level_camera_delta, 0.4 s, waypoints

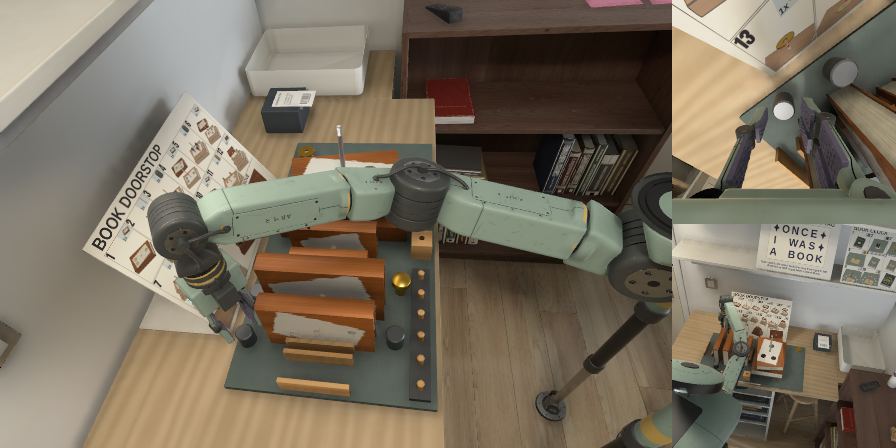R -233 636 331, 6 100 -7, 71 1 71, 41. Base. Camera 1570, -8 76 65, 100 10 0

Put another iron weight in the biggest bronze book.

R500516500500500500500
